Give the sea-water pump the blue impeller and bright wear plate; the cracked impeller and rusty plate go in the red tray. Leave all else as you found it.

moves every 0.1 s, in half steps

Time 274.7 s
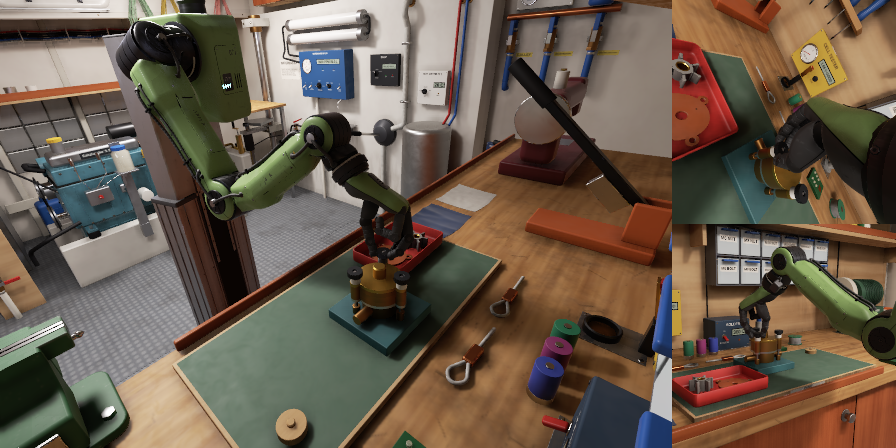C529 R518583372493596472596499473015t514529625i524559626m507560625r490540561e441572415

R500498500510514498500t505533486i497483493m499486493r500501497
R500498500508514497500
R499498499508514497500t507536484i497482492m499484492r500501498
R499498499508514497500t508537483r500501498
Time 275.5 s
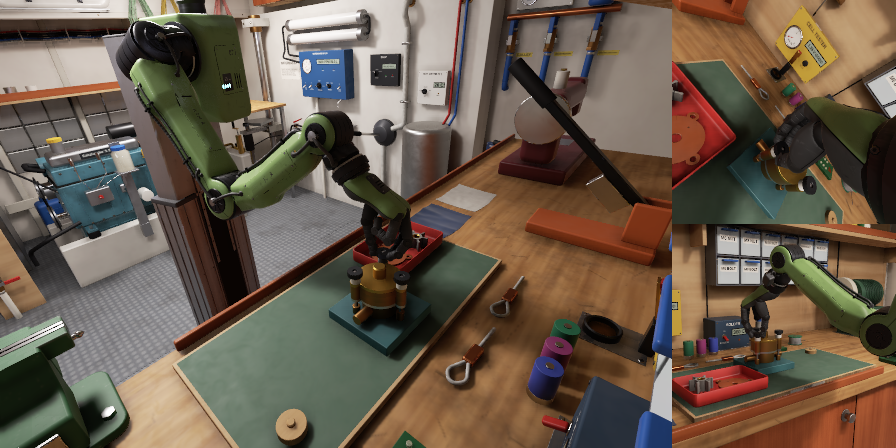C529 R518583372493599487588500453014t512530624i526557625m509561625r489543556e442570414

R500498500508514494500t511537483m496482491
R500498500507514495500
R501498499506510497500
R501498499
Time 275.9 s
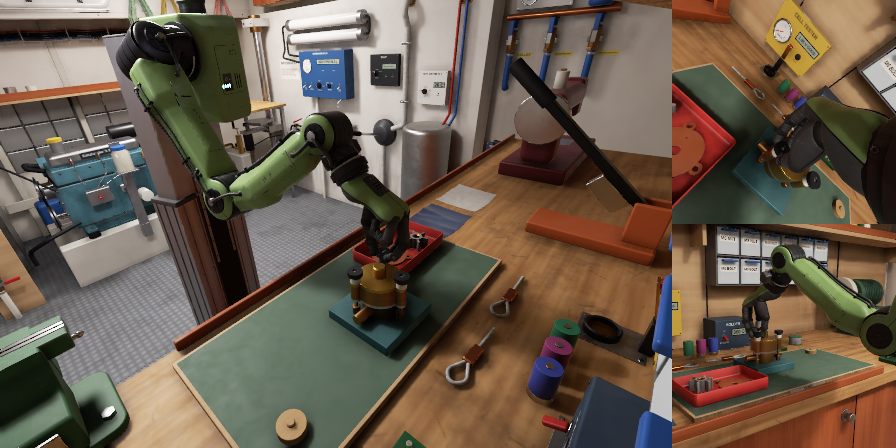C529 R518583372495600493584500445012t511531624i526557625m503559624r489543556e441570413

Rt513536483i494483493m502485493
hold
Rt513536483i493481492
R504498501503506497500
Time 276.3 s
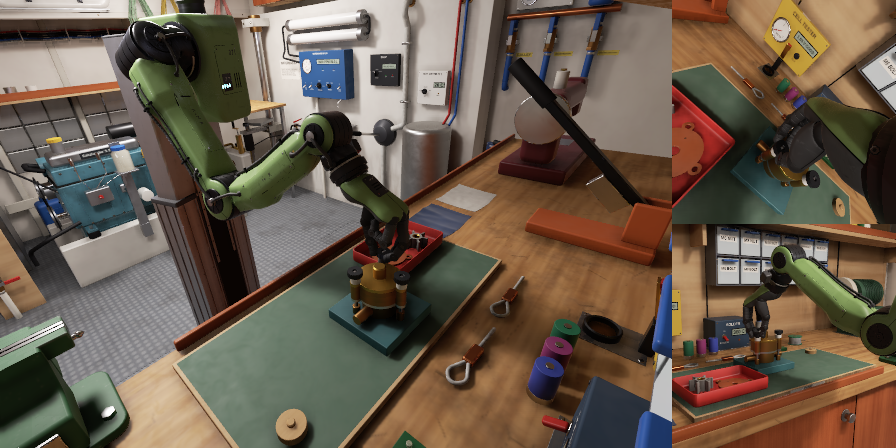C529 R518583371496600493583500445013t512531624i526560626m506560625r489543556e441570413

R503498503507512495500
R503498503508514494500
R503498503508514494500
R503498503508516494500
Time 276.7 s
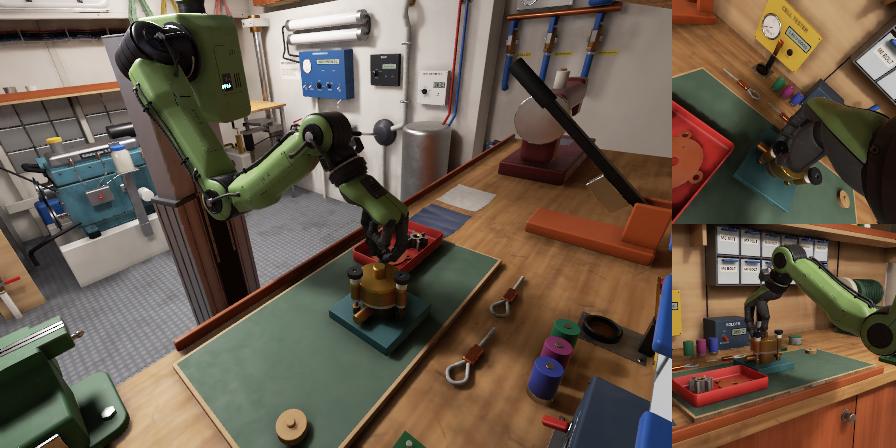C529 R518583371498600497579500439014t512531624i521561626m506559625r489543556e441570413

R503498503508516494500
R503498503507516493500t515536483i499477490
R503500503507514493500
R503498503507514493500
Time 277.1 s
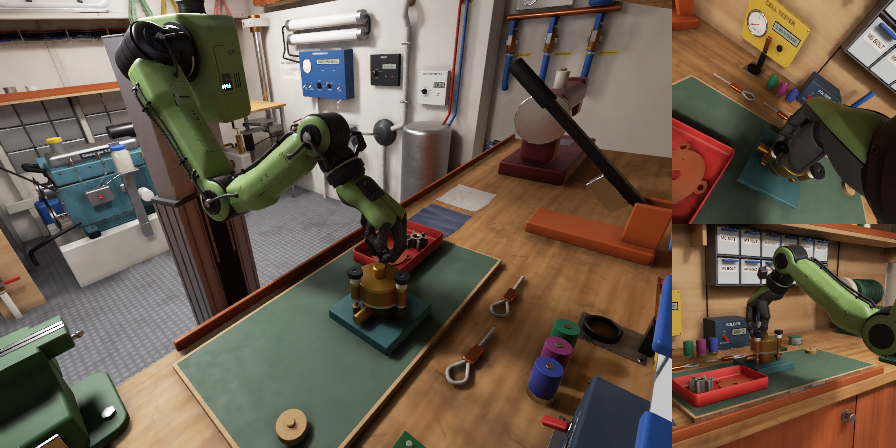C529 R518583371503600503571500430013t511531624i523560626m507559625r489543556e440571412

R503498503507516493500
R503498503507516493500
R503498503507514493500t517536482
R503498503505514491500
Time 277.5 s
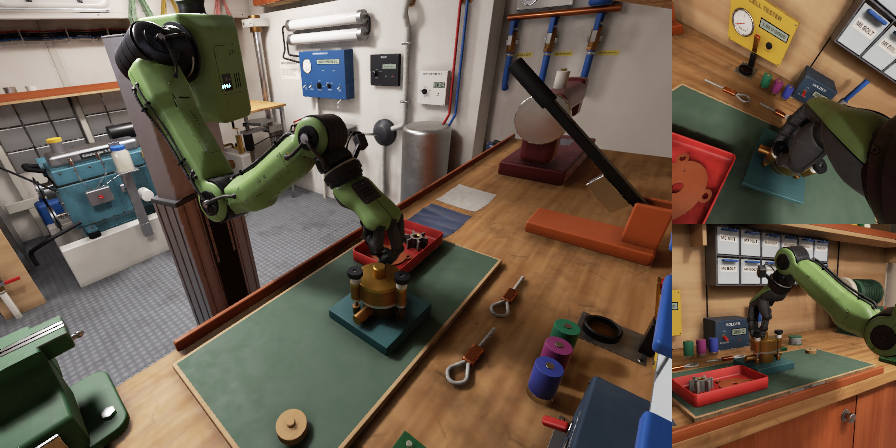C529 R518583371508599507565500424013t510531624i524560626m507559625r489543556e439571412

R503498503505514491500
R504498504504510493500
Rt518536483
R507498504501502499500
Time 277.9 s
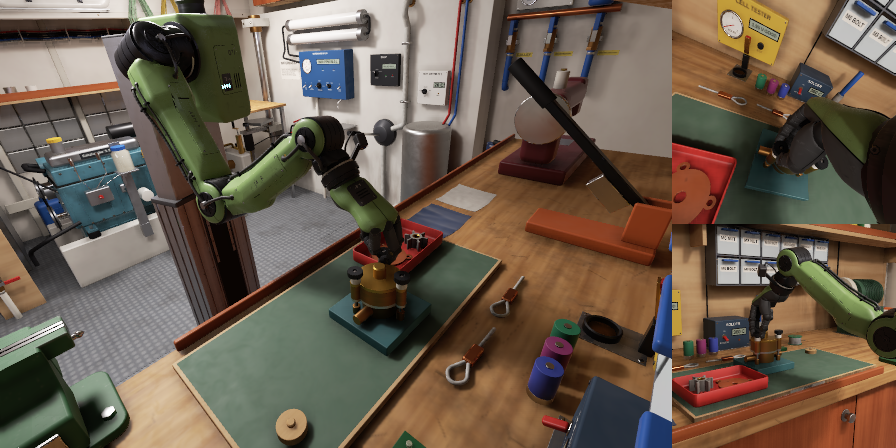C529 R517583371513599509559500419013t511531624i524560626m507558624r489543556e438572412

hold
R503500503500500500500
Rt519537482
hold
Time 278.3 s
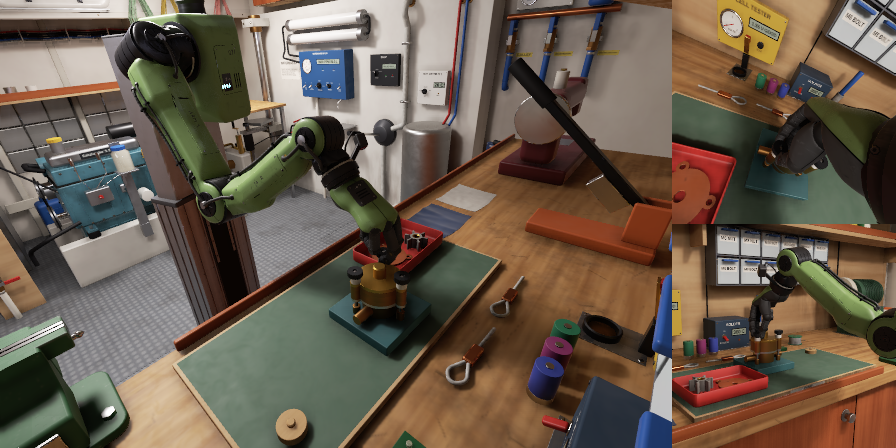C529 R517583371512599509559500419013t512531624i524560626m507558624r489543556e438572412

hold
Rt516535484m498487494
R507498504t508518494i498489496m499494497
R509498505t499500500i500499500m501501500
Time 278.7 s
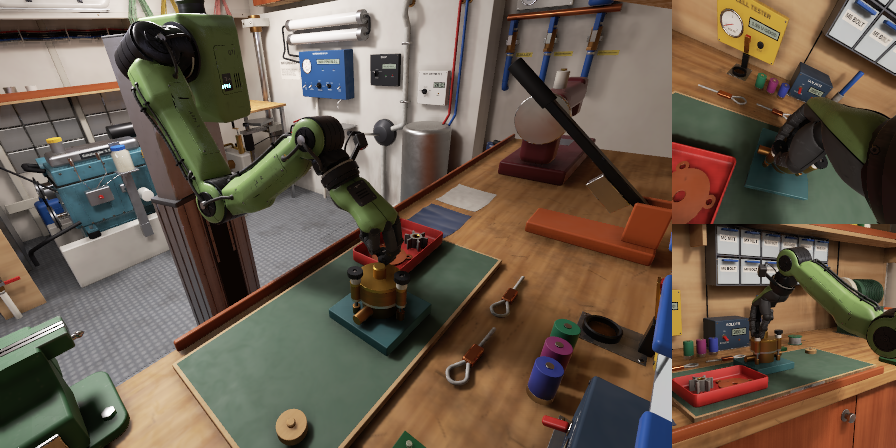C529 R517583371512599509559500419013t513531624i524561626m505557624r489543556e438572412

R507498504501502499500t500499500i500501500m501503500
Rt501498500i500503500m501503500
Rt502497499i500504499m501504500
Rt503495500i500508500m501508501r500499503
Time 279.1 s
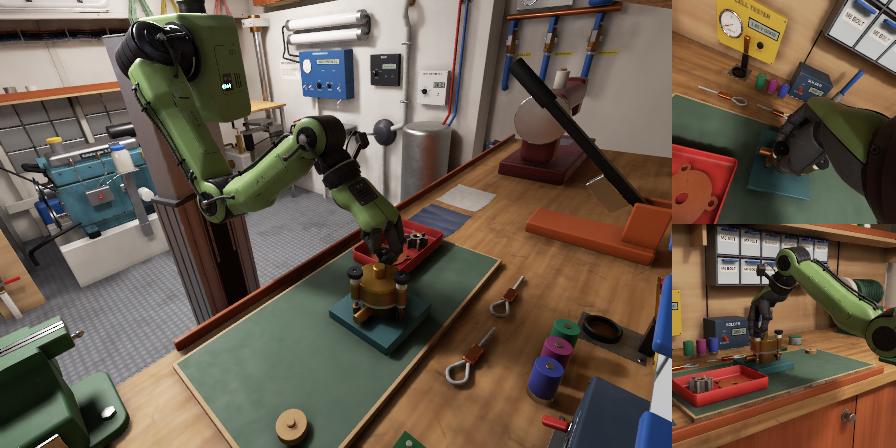C529 R518583371513599510558500419021t512527624i524564626m507562624r489543556e438571412

Rt503496500i500505500m500508501r501498506
Rt502499501m500505501r501498507
R500484500i500500499m499501500r500499505
R500462500t500502500r500500504
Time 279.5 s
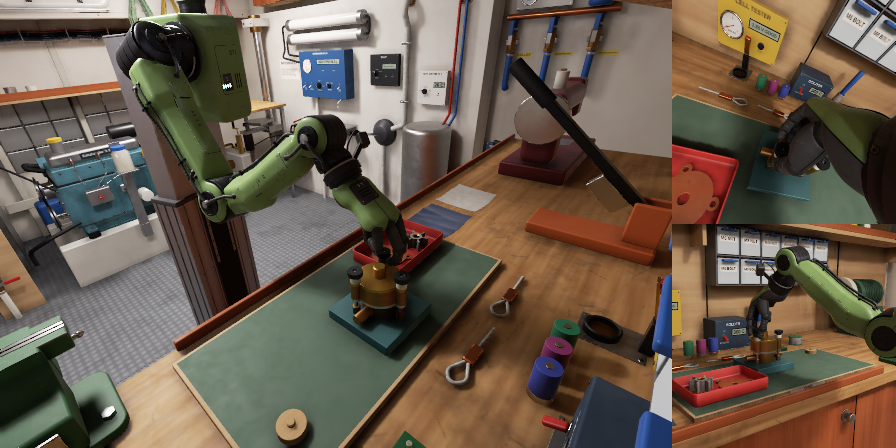C529 R518582371513599510558500419030t515524624i524569626m507569625r490541563e439571412

R504454487497498503500
R511466467493496507500m500499500r500500502
R517484445491492510500
R519500434489490512500
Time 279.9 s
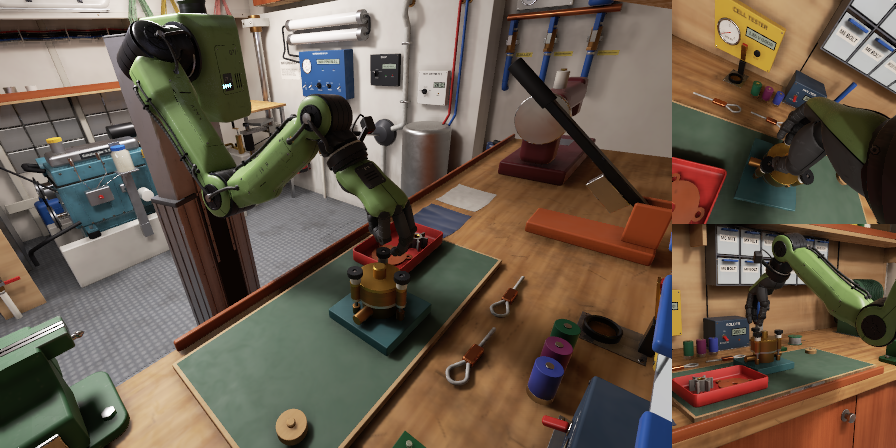C529 R520574365509599506560499420028t515525624i524569625m506568625r490541566e444566407

R518508435491490513500
R514508446492490512500
R510504466493492507500
R502500486
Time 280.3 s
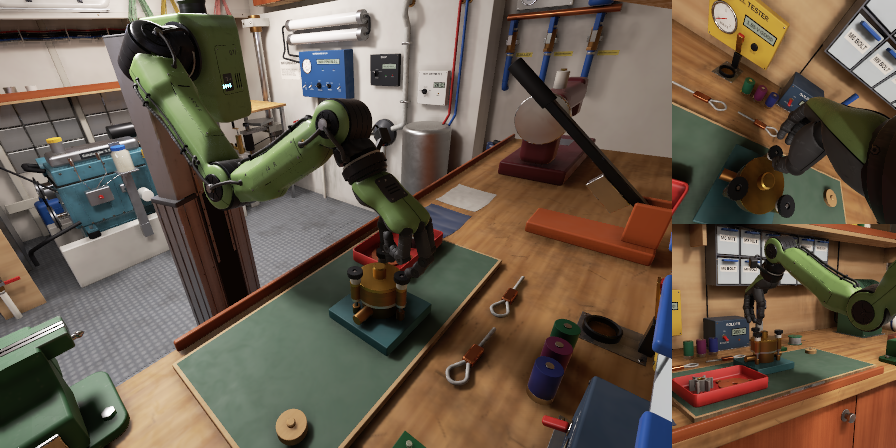C529 R523576354500600501566501425028t515525624i524569625m506568625r490541566e448559402

hold
hold
hold
hold
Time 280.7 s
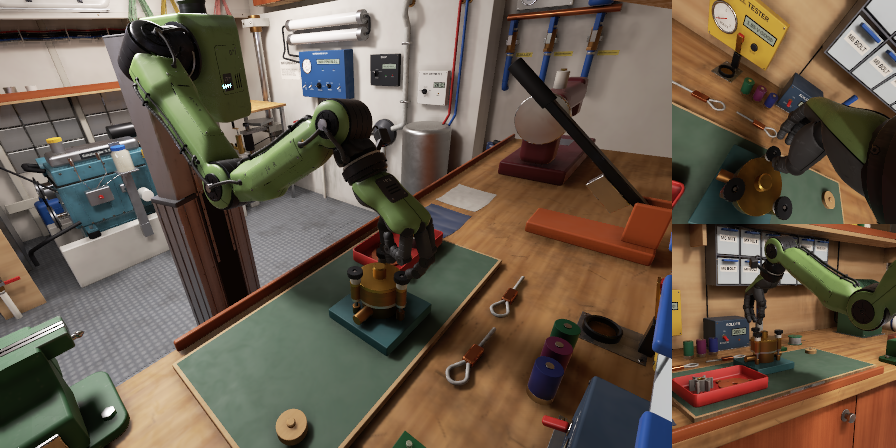C529 R523576353500600500566500425028t515525624i524569625m506568625r490541566e448559402

R501504501494490503500
R501506501486478506500
R502506504483472509500
R503504506485472511500
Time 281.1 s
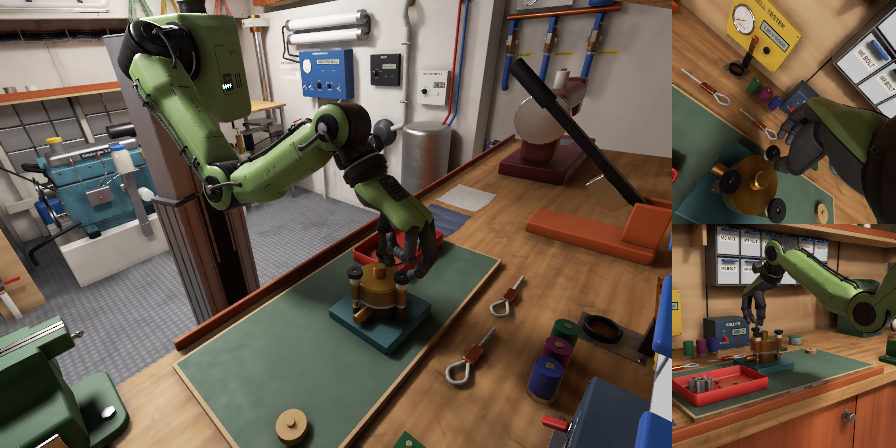C529 R523577353497600492575497434028t515525624i524569625m506568625r490541566e447560403

R503506506484472512500
R502508504484470512500
R500510506485472513500
R502512507486472512500
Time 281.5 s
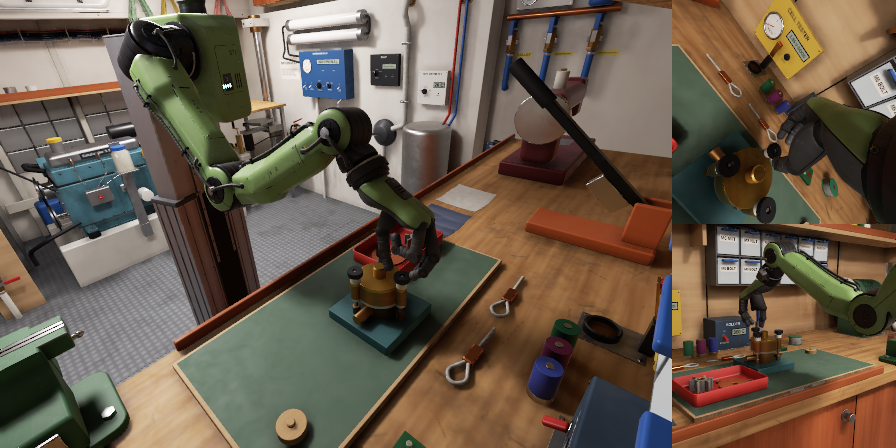C529 R523578354490597478588499453028t515525624i524569625m506568625r490541566e447561404

R503520506485474511500
R502526504488478508500
R499520501492488503500
hold
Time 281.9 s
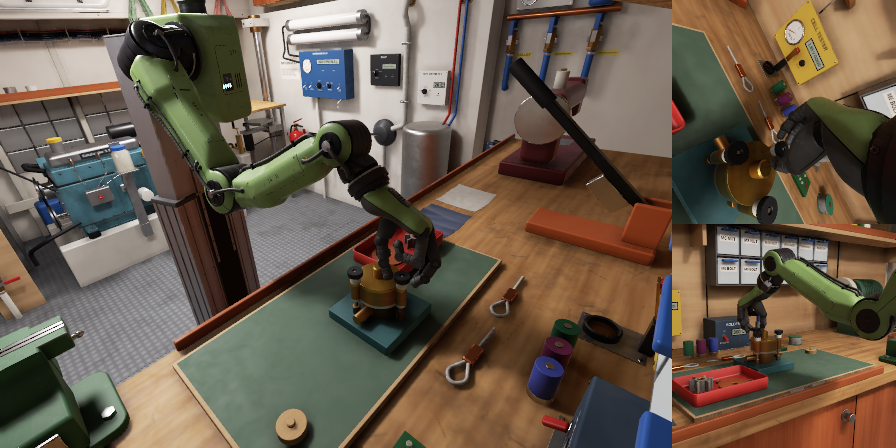C529 R523583354489595469594500465028t515525624i524569625m506568625r490541566e446564406

R500500500
R501500501500500500500
Rt500504500i500496500m500496500
hold
Rt500504500i500495500m500495500
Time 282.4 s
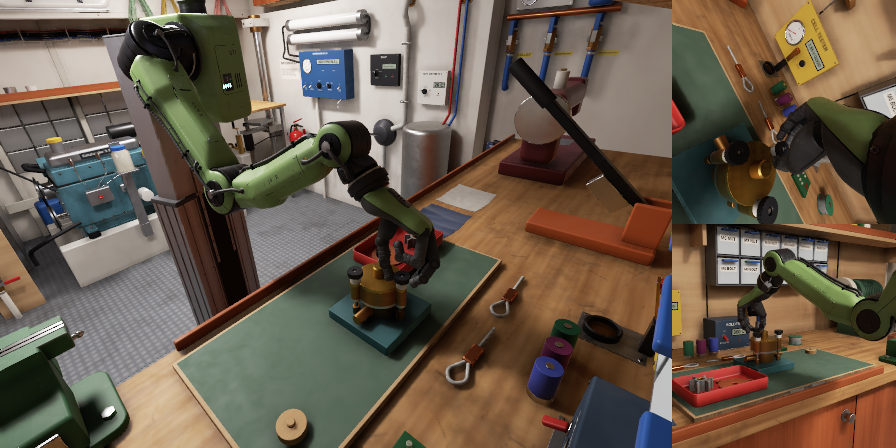C529 R523583354489595469594500465023t515528624i524566625m506565625r490541566e445564406

Rt500499500i500495500m500495500
Rt500499500i500495500m500495500
Ri500495500m500501500
Rt500505499i499499499m500499499
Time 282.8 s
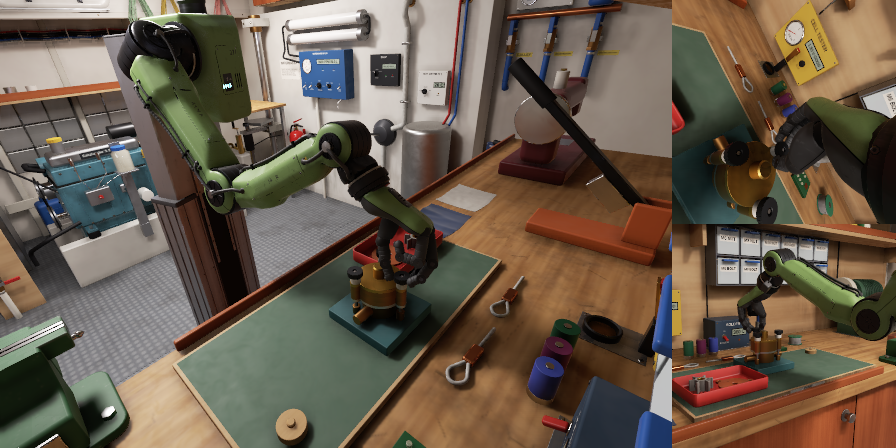C529 R524583354489595469594499465020t515527625i524561626m506563625r490541566e446564406

Rt501510498i499498499m500497498r500500498
Rr500500497
Ri499496499m500496499r500500497
Rr500500497
Rr500500497
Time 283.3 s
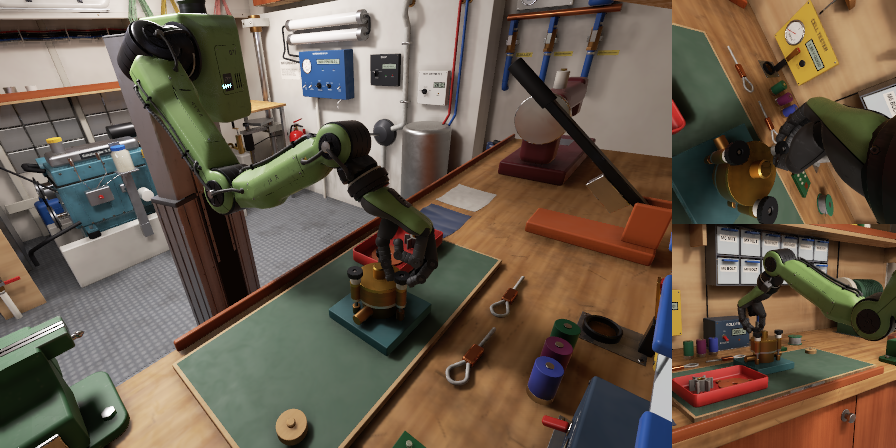C529 R523583354489595469594500465018t515529624i524562625m506562625r490541563e445564406

Rt501508498m500496498r500500497
Rt501511497i499495498m500494498r500501497
Rt502519494i499490497m499490496
R503498500503502500500t503527490i498487495m499487494r500501498
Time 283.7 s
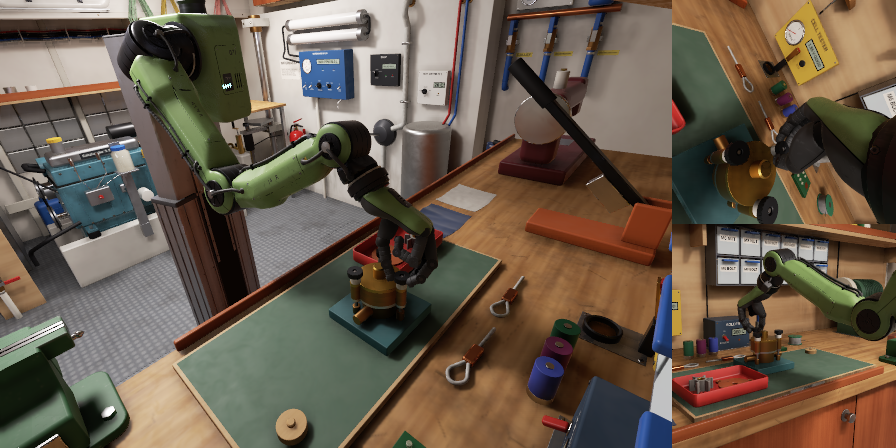C529 R523583354489595469594500465017t515530624i524561625m506561625r490541559e445564406

R503498497510516495500t503528489i498487495r500501498
R501496496519530491500t503529489i498487495m500486494r500501498
R500496494522538488500t504532487i497486495m499485493
R501496493523540486500t505534485i497485494m499484492
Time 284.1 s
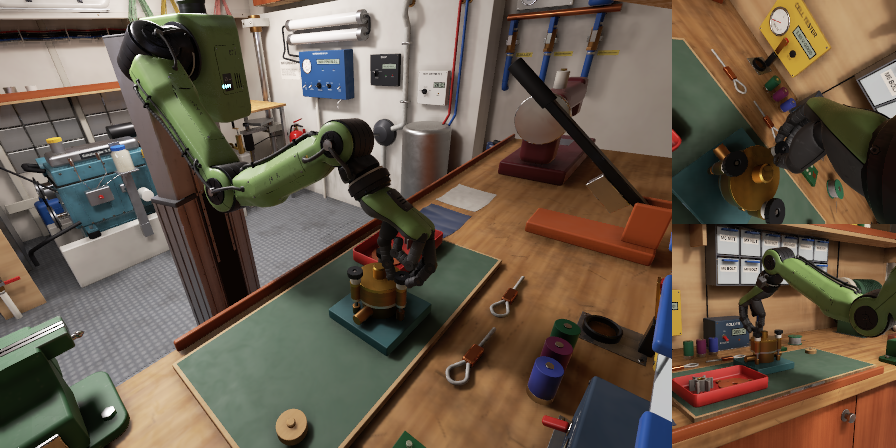C529 R523583354490598482586500449015t514530624i524559625m506560625r490543556e447562405

R500496494522540485500
R500498494520540483500m500485493
R498498496519540479500
R498498496517542478500
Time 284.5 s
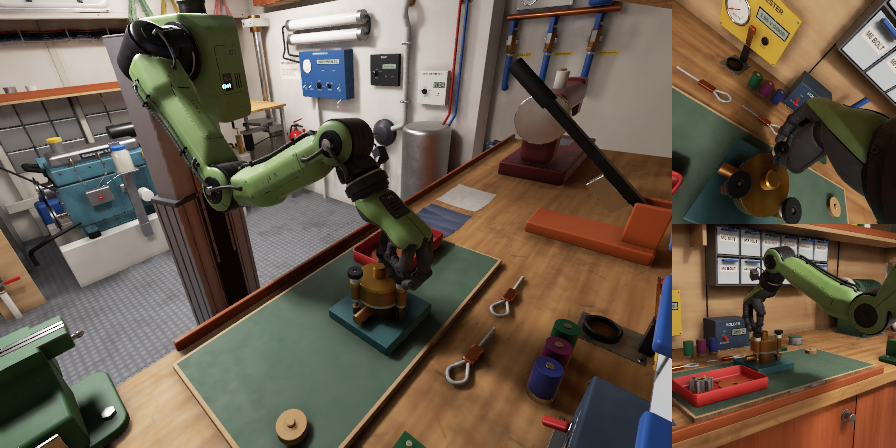C529 R523583354499600499568500427014t515530624i524559625m505560624r490543556e446561403

R497498494517540478500
R496500496515536481500
R497500497509522487500
hold
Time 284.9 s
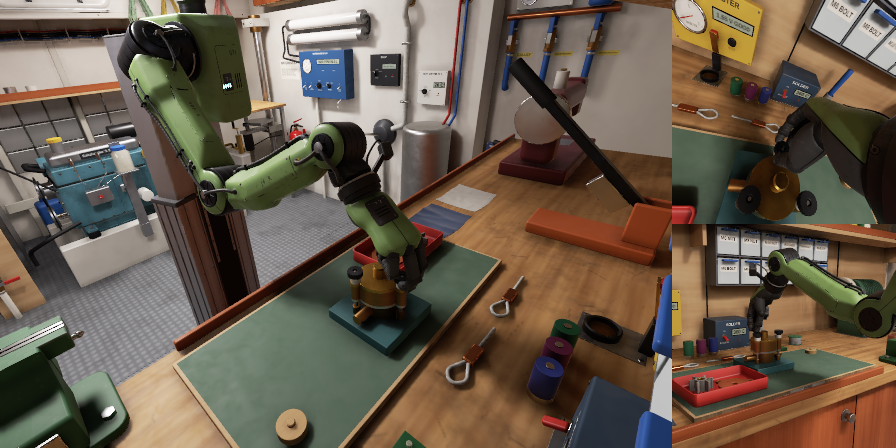C529 R523583353513599508549500413014t515530624i524559625m505560624r490543556e444563403

hold
hold
Rt501521493i498491497m500491497
Rt500504499i500499499m500498499
Rt500499500i500501500m500501500
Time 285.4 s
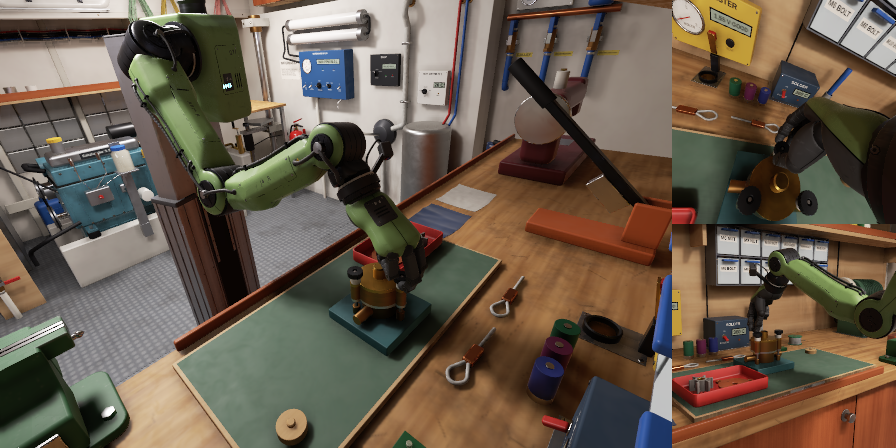C529 R523583353514599507548500413015t515530624i524559625m505560624r490543556e443563403

Rt500498500i500502500m500503500
R501500501t500498499i500503500m500504500
Rt500496499i500506500m500506500r500499501
Rt500497500m501505501r500499505
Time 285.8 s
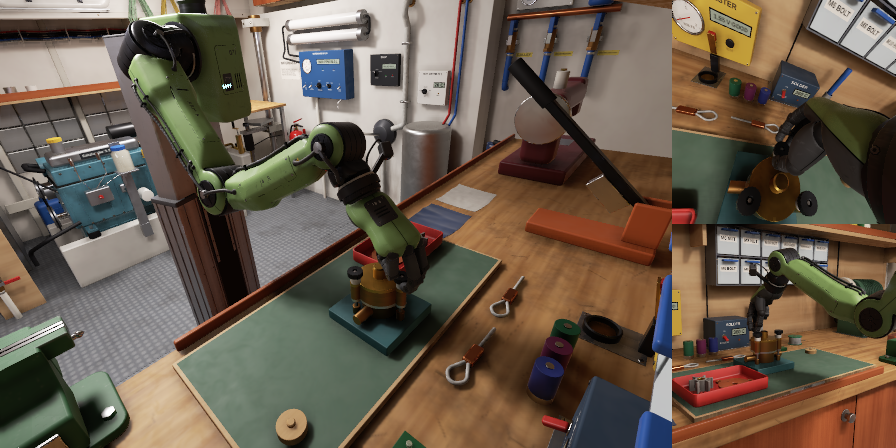C529 R523582353514599508548500412023t515526624i525563625m505565624r490542557e444563403

Rt500499501i499504501r500498506
R501500501497494503500r500498506
R501500501489476515500i499501500r500499505
R503498503484460523500t500501500m500501500
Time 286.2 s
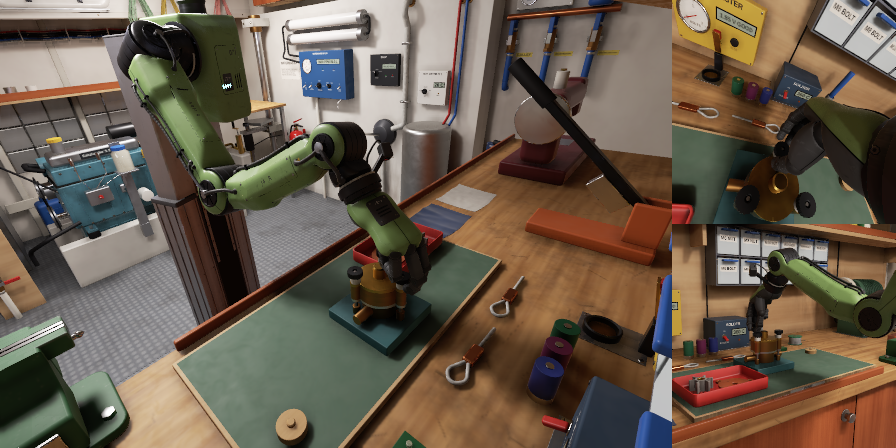C529 R523582353509599505555499416028t515524625i524567626m506567625r490540564e444562403

R504498504479452527500i500501500
R506500505476450524500
R505500507474448522500
R502502507474450520500
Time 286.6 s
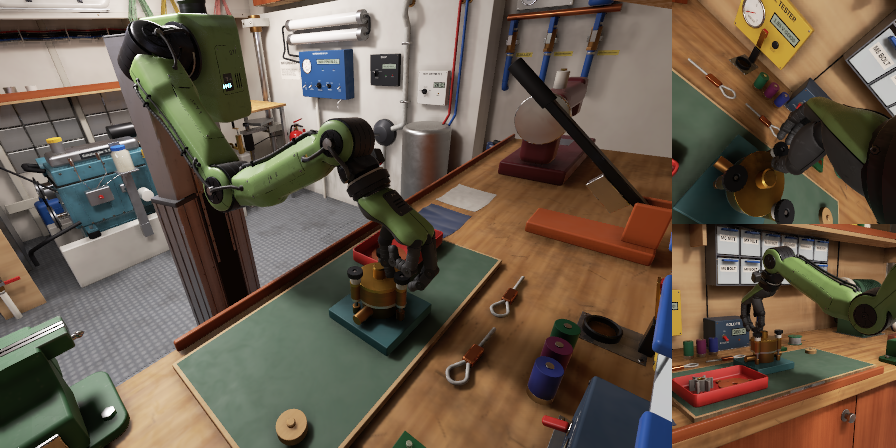C529 R523582354492599489581500441028t515525625i524568625m506568625r490540566e447561404

R502502507471452517500
R502502507475460513500
R502500504486478506500
R500500503496492502500
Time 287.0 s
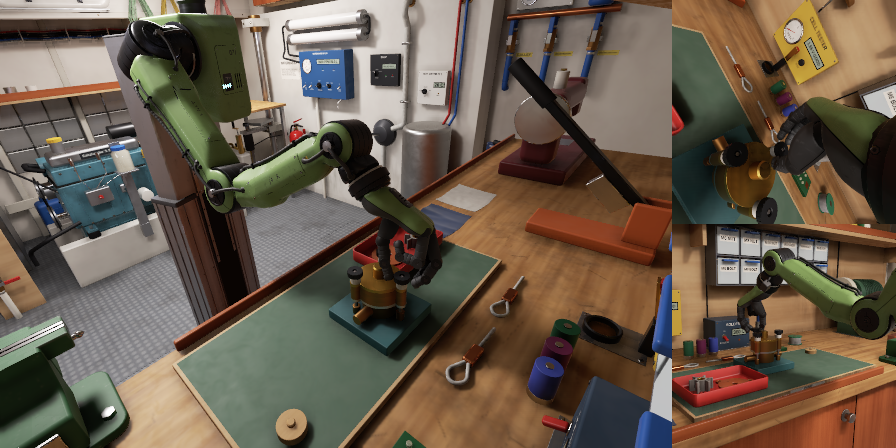C529 R524582354489595470594500465028t515525625i524568625m506568625r490540566e446563406

R500500500
R500500500500500500500
Rt500506500i500495500m500495500
hold
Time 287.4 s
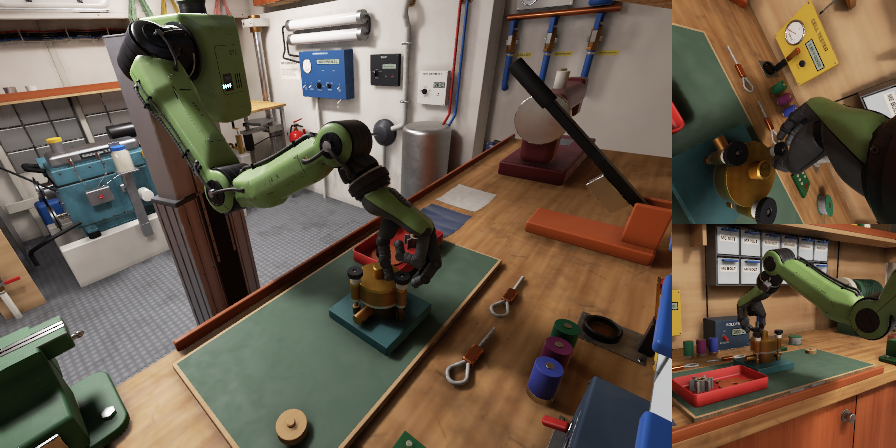C529 R524582354489595469594500466023t515527625i524566626m506566625r490540566e446563406

Rt500506500i500494500m500495500
Rt500500499i500494500m500495500
Ri500494500m500495500
Rt500505498i500498499m500499499
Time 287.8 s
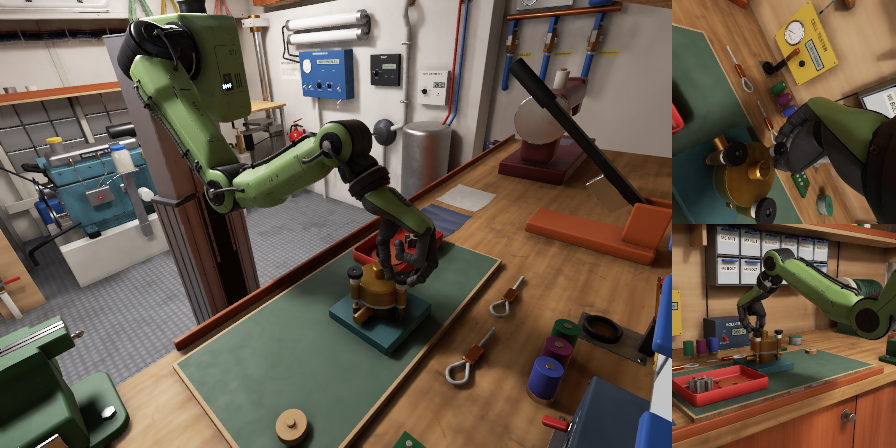C529 R524582354489595469594500465019t515527624i524560626m506561626r490540566e446563406

Rt501521495i499493497m500495497r500500499
Rt503533488i498488495m500489494r500500497
R500500500504506498500t504537484i497484494m499486493
R503500497514520494500i497483493r500500497
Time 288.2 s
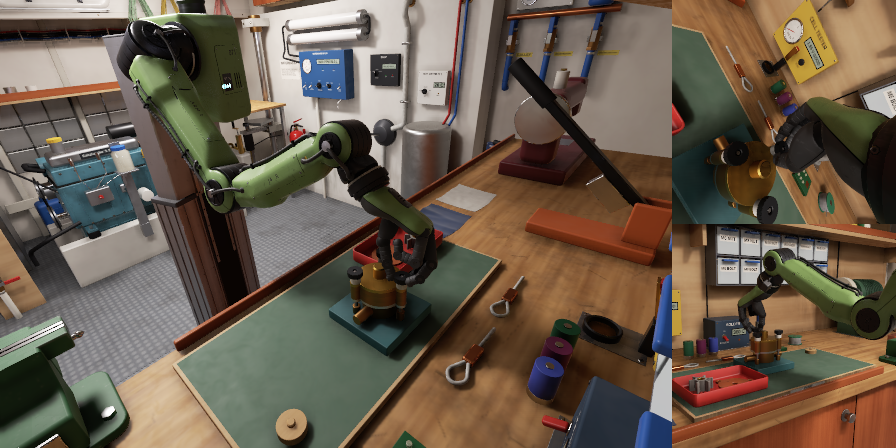C529 R523583354489595472593500462014t515531624i524560625m505561624r490540563e446563406

R503498494521532489500m499485493r500500497
R501498493522538488500
R501498493523540486500r500501497
R500498494523542483500
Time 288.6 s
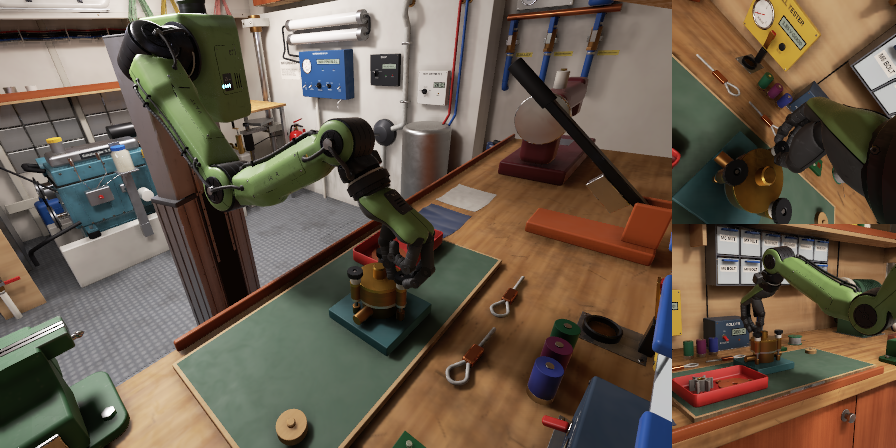C529 R523583354493599491579500439013t514531624i526559625m504560624r490541559e447561404

R500498494520542481500
R500498494519542479500t507534484r500501498
R497498494517540478500
R497500494516540479500
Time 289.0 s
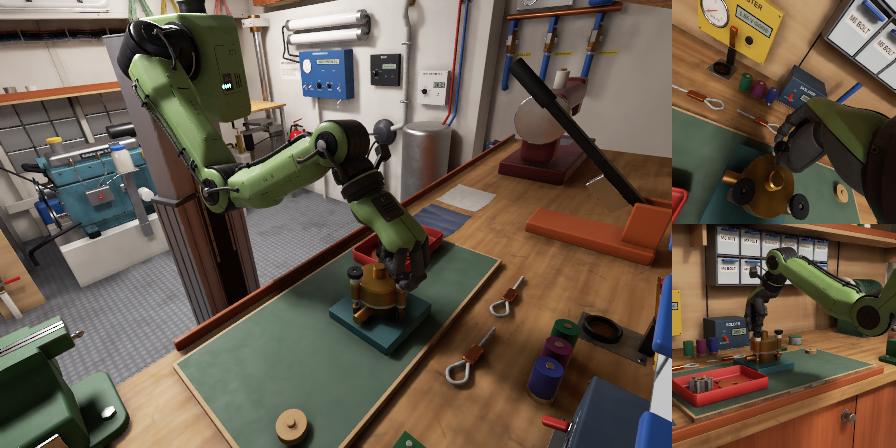C529 R523582354507600504558499419013t514531624i526559625m504560624r490542557e445562403

R498500496515532481500i495484493r500501499
R500500497508518488500
hold
hold
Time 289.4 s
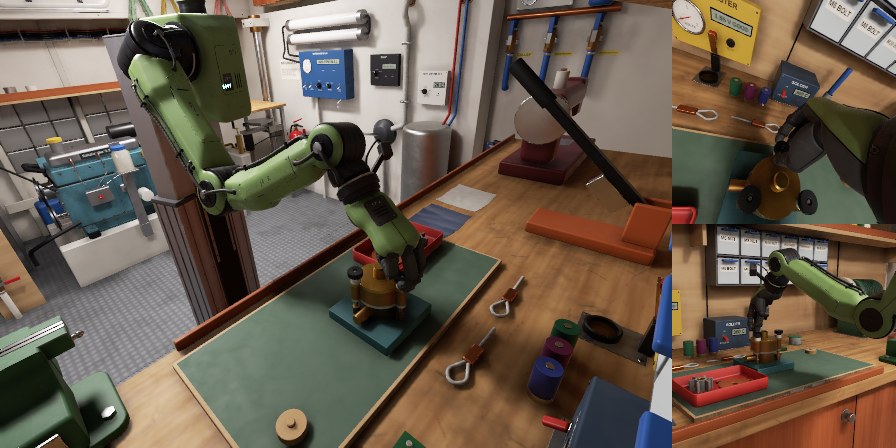C529 R523583354514599507549500413013t515531624i524559625m504560624r490543556e443563403

Rt505530488i496485494m501488495
Rt502513496i498494498m501495498
Rt500499500i501500500m500501500
Rt500499500i501501500m499502500
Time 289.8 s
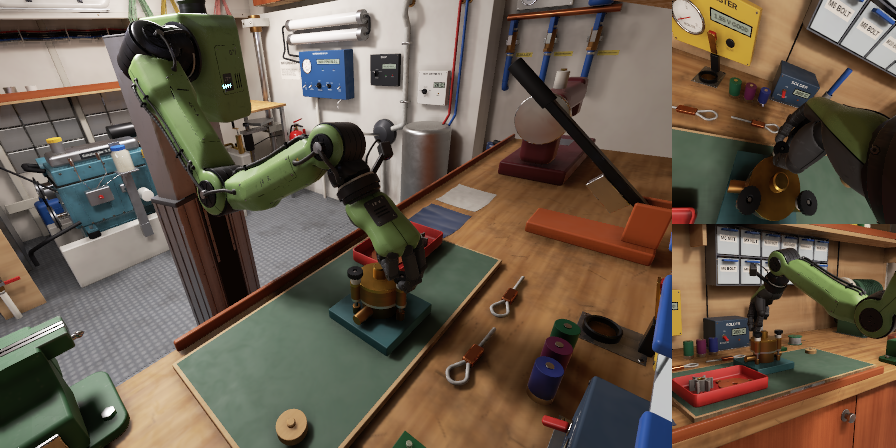C529 R523582353514599507549500413017t515528625i525560625m505560623r490543556e443563403

Rt500498500i500503500m499503501
Rt500498499i500504499m500504500
Rt500496500i500507500m501506501r500499504
Ri500505500r500498506
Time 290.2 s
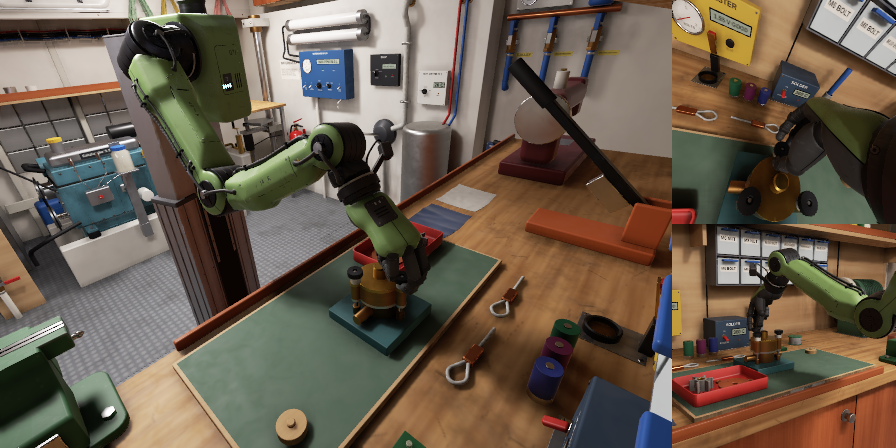C529 R523583353514599508548500413024t515526624i525565625m504565624r490542557e443563403

Rt500499500m501503501r500498507
R501498501495486509500i499501500m501501501r500499505
R503498503487466520500
R506498503480454525500r500500502
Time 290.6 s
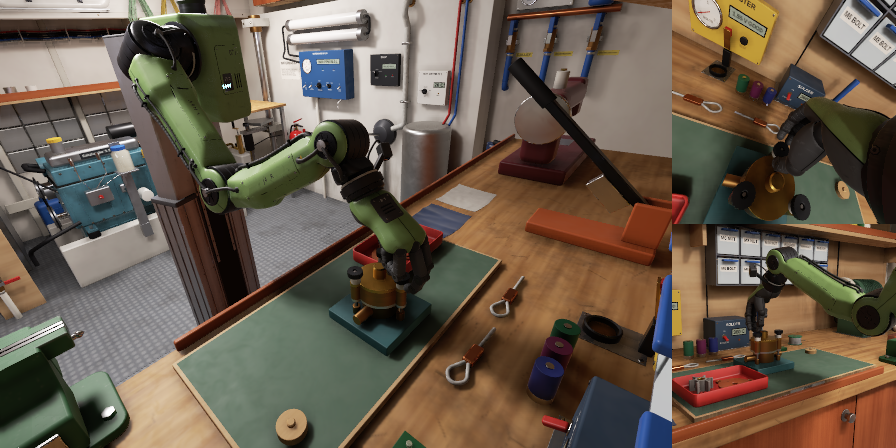C529 R523582353504600503561500421028t515525624i524568625m506568625r490541565e445562403

R504502504477450525500
R503500506476450524500
R502500507474450520500
R503500508471450517500
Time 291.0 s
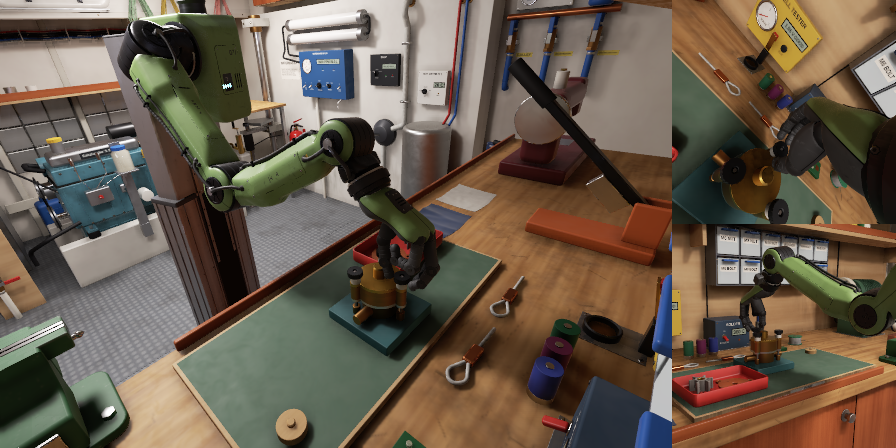C529 R523582354490598483586499448028t515525624i524568625m506568626r490540566e447562404

R503502508471452517500
R502502504479468511500
R500502503
hold
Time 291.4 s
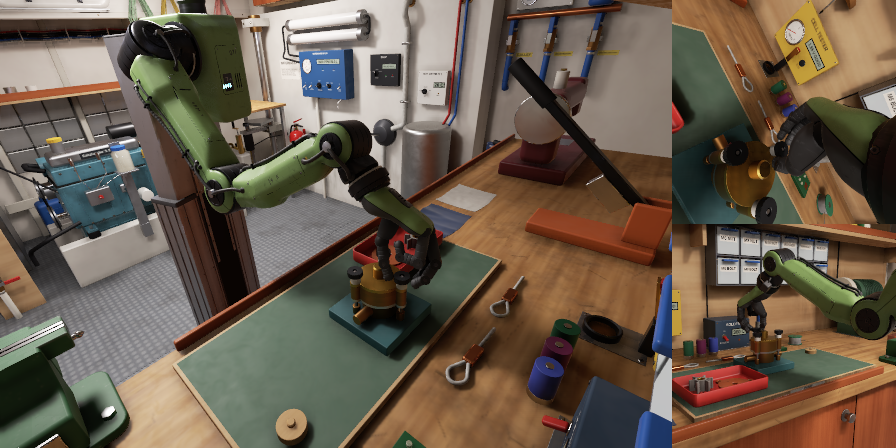C529 R523583354489595469594500465028t515525624i524568625m506568626r490540566e446564406

hold
Rt500502500i500498500m501497500
Rt500504500i500496500m501495500
Rt500504500i500496500m500495500
Rt500501500i500496500m500494499
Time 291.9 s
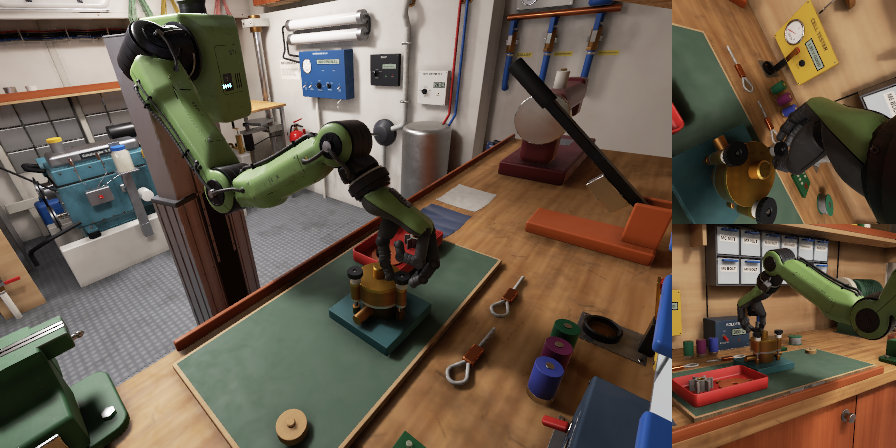C529 R524583354489595470594500465022t515527624i524565625m507563626r490540566e446563406

Rt500499500i500496500m500494500
Ri500496500m500499500
Ri500496500
Ri500495500m500501499
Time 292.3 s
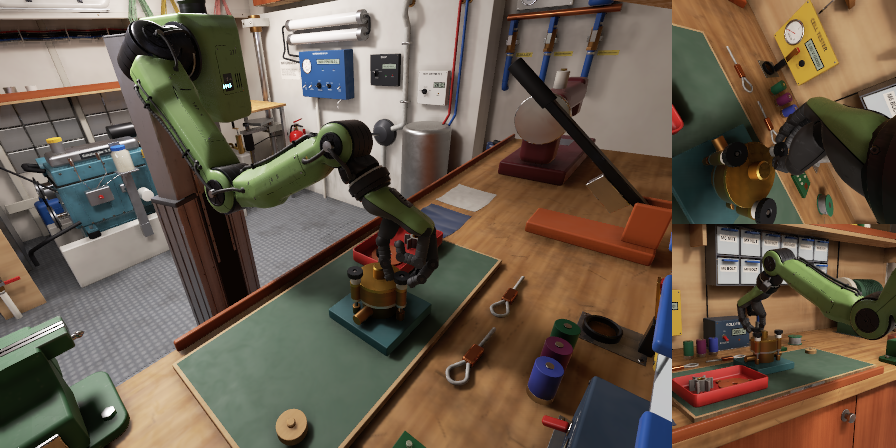C529 R524582354489595470594500465020t515526624i524561625m506561626r490540566e446563406

Rt501510498i499496499m500494498
Rt502522493i498491496m499488495r500500497
Rt503531489i497486494m499484493
R499498499508512497500t502524492i498489496m499488495r500500497
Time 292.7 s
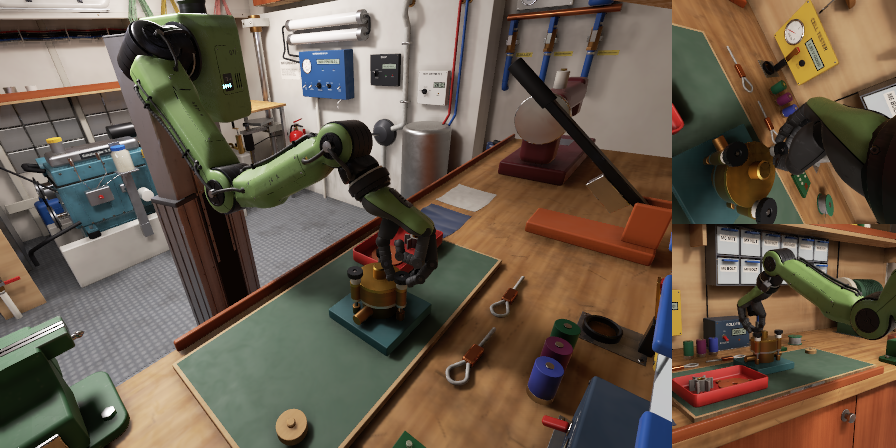C529 R524583354489595470594500465015t515529624i523559625m506559625r490541563e446563406

R500498497518526492500i498489496r500500497
R498498496522536488500
R498498496523540486500t504523492r500500497
R497498494522540485500t505524491i498489495m500487494r500501497
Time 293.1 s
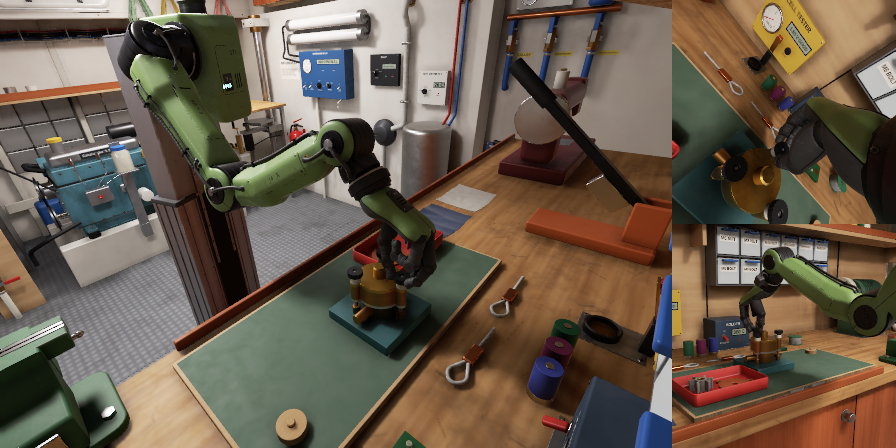C529 R524583354491599486583499444015t513529624i523559625m506560625r490541560e447562404

R497498494520540483500t506528490i498487495m500485493
R496498496519540482500t506531488i497486494m499484492r500501498
R496498496519540479500t507532486i497485493m498483491r500501498
R496500496517540478500
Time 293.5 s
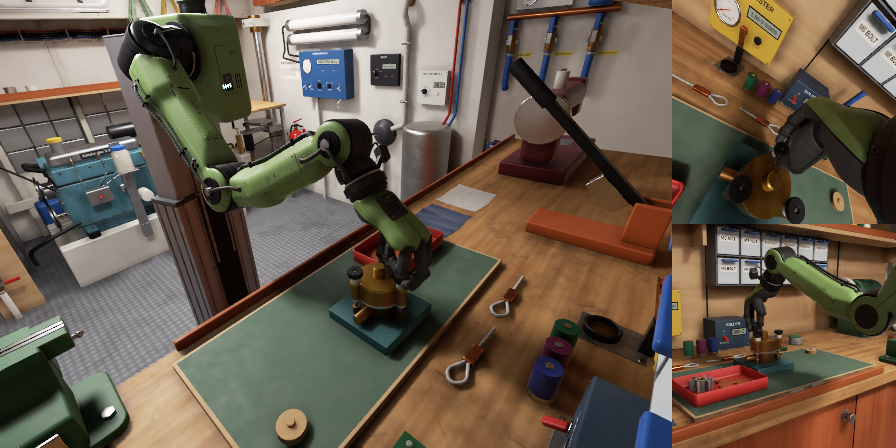C529 R523583353503600501564499423014t513530624i523559625m504559625r490542557e446562403

R496498496516538479500m501484492r500501499
R497498497511526485500
hold
hold
